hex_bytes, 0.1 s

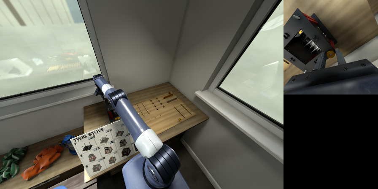R -342 651 629, 0 100 0, -100 0 -3, 33. Base. Camera 813, 0 69 73, 100 0 0

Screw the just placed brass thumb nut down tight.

8008008008017FE556B29800800800
